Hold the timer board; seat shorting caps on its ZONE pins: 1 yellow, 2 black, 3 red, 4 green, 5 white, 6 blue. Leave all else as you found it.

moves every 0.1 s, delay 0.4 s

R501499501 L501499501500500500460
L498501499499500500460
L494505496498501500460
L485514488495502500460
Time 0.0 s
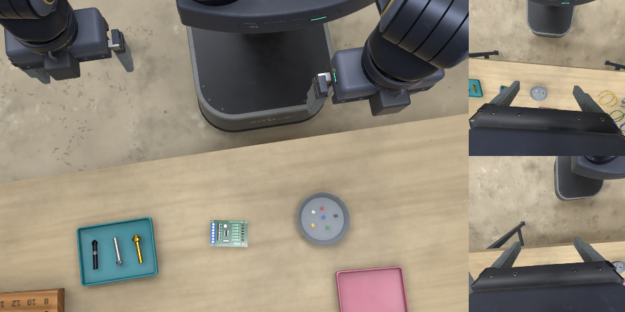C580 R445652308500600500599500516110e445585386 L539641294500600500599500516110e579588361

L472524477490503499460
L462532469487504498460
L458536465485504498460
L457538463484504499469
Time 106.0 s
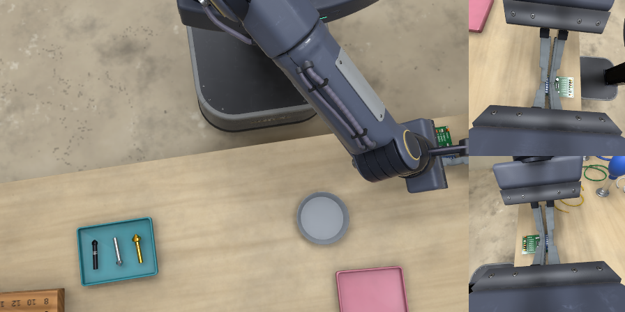C580 R591689284570571510513500401004e498608323 L594692283444583492485500599007e608602352

R513501512
R510501506
R504500502
R501500501
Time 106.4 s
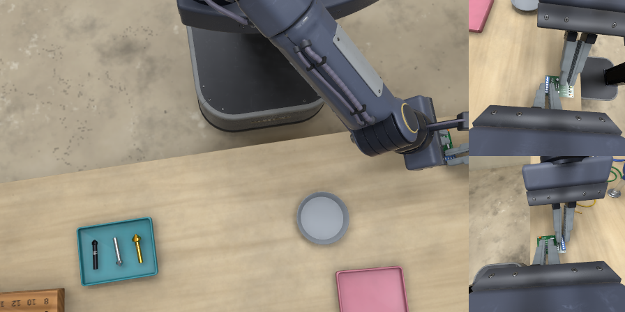C580 R591688294570571510513500401004e497604327 L594692283444583491485500599007e608602352

R500501501
R499501501
R499501501
R499502500
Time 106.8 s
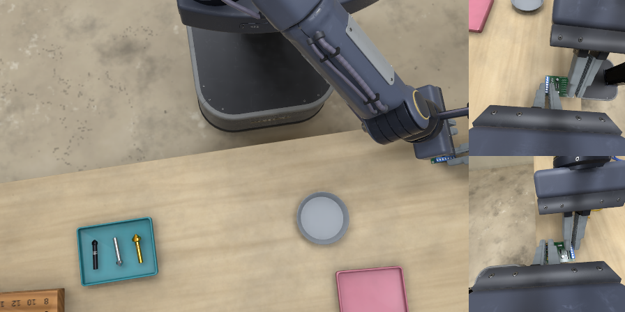C580 R595689296570571510514500401004e500604327 L594692283444583492485500599007e608602352

R499502500
R499501501
R499501501
hold
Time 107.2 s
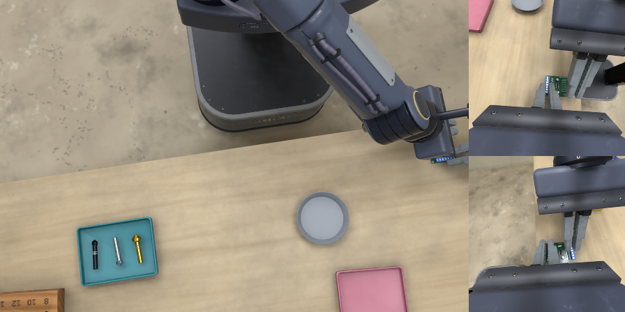C580 R595690296570571510514500401004e500605327 L594692283444583491485500599007e608602352

hold
R499501500500500500504
R499502500
R499502500
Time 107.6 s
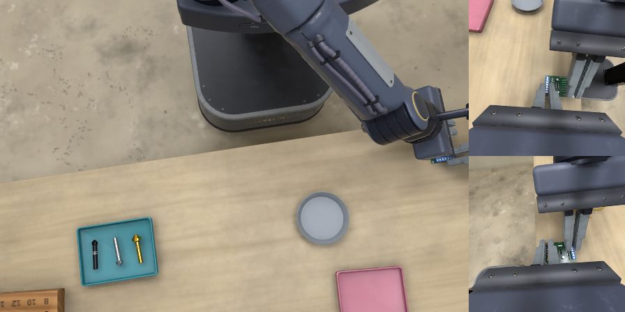C580 R595690296570571510514500401004e500605327 L594692283444583491485500599007e608602352

R499503500
hold
R499502501
hold
hold
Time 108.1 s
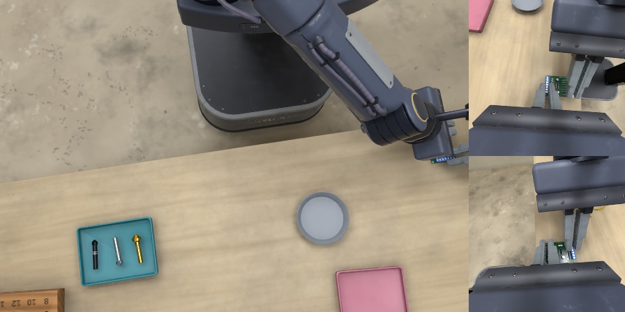C580 R595691296570571510514501401004e500606326 L594692283444583491485500599007e608602352

R499502500500500500500
hold
hold
R499499501500500500500
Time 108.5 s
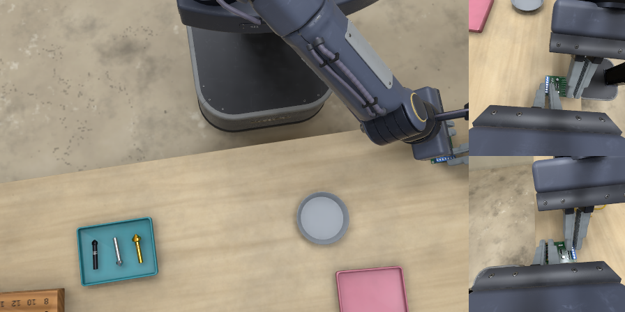C580 R595691296570571510514500401004e500606326 L594692283444583491485500599007e608602352

hold
hold
hold
R499499501500500500510 L499500501500500500510
R499499501500500500505 L499500501500500500506
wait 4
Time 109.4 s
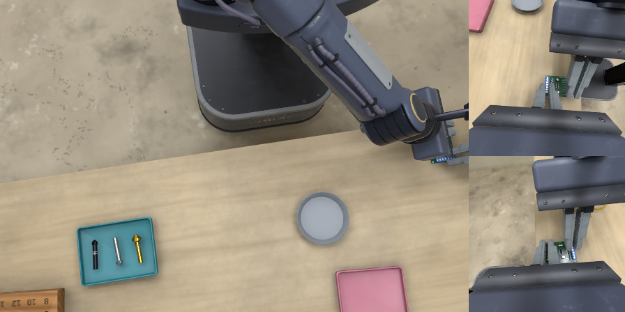C580 R595691296570571510514500401005e500606326 L594692283444583492485500599007e608602352

hold
hold
R499498500 L499497501
R499494500 L499491501
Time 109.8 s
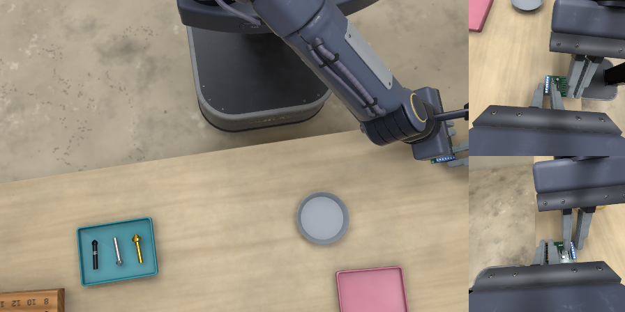C580 R595691297570571510514500401009e500606326 L594692283444583492485500599013e608602352

R497488500500500500540 L499486500500500497500
R492480501 L499485500501500491500
R481477500499500501500 L497489501503500482500
R464482498499500503500 L495495502505501469500
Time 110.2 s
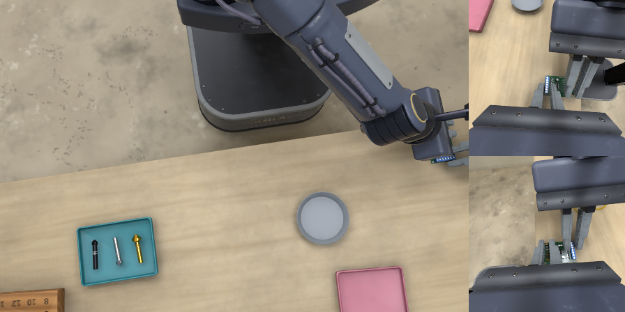C580 R595690296570571510514500401009e499605327 L594691283444583492485500599013e608601353

R449488496499500504500 L495499501506501459500
R439491495500500505500 L495499500506501454500
R437491495500500506500 L496499500506500454500
R436491495499500506500 L497499500506500456500
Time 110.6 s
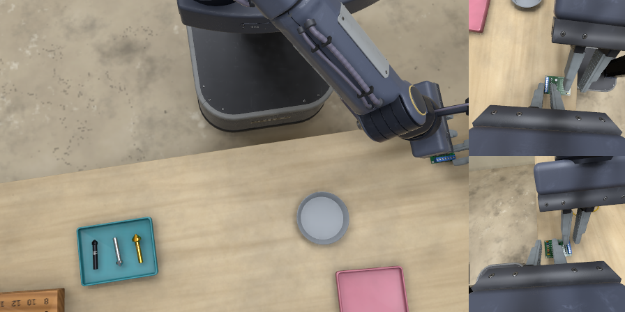C580 R587682296568572509514500401035e493599331 L594687284469595496486499599013e598595355

R437492495499500505500 L498498500505501464500
R436492495500500505500 L498498500503501476500
R436491495500500506500 L499499501501500487500
R437491495499499506500
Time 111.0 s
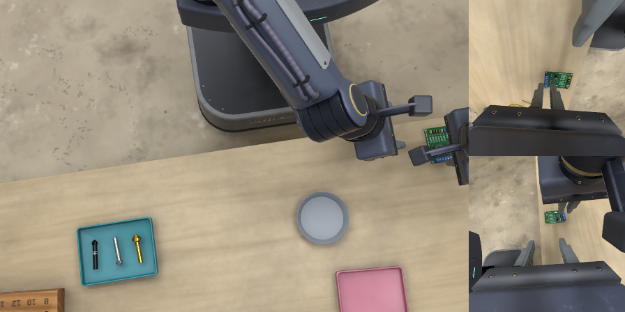C580 R560678293563577508513500401049e478592338 L592686283534594505486499599013e571594350

R438491495499499506500
R436492495500500506500
R437492495500500506500
R437491495499500505500
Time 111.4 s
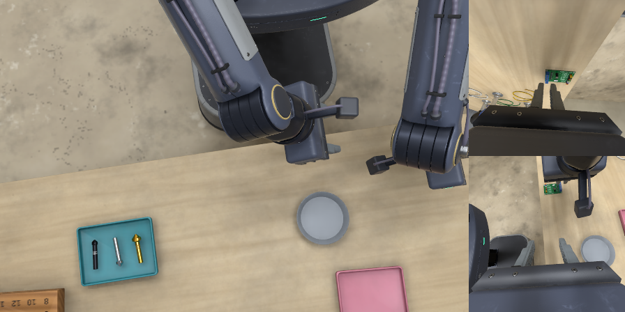C580 R532674291557582507513500401049e465588346 L592686283555583508486500599013e560598347

R437491495499500505500
R437491494500500506500
R436491494500499506500
R435491494499499506500
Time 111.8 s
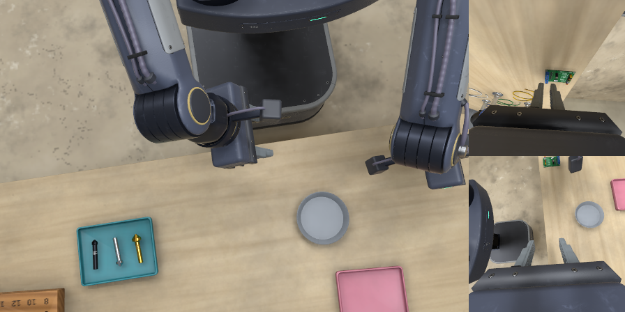C580 R504671288550586506513500401049e456587353 L592686283555583508486500599013e560598347

R437491495499500506500
R436491495499500506500
R440492496499500505500
R444493496500500505500
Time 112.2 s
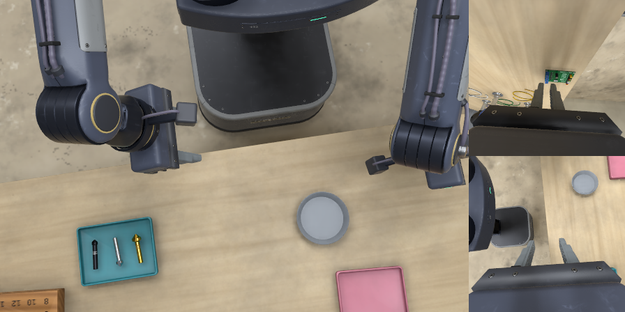C580 R476667285544590506514500401049e451587356 L592686283555583508486500599013e560598347

R453493496500500505500
R471495498
R487497500
hold
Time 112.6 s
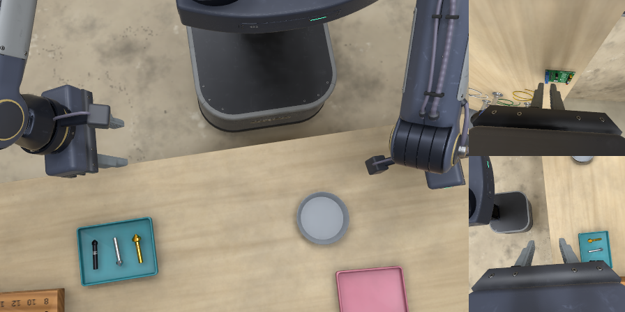C580 R449664283537593505513500401049e448589353 L592686283555583508486500599013e560598347

R500499501500500501500
hold
hold
hold
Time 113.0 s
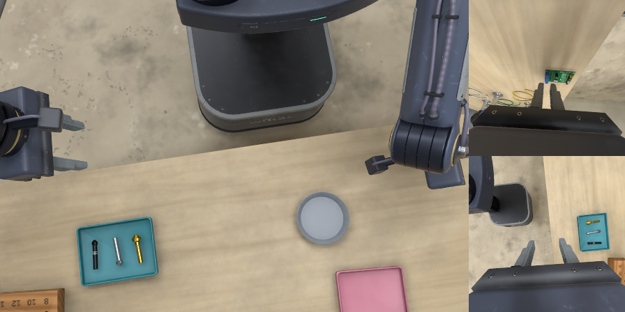C580 R440662282534594505513500401049e447590351 L592686283555583508486500599013e560598347

hold
R502498501 L501500501
R503498501
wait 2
L500500501
L500502501
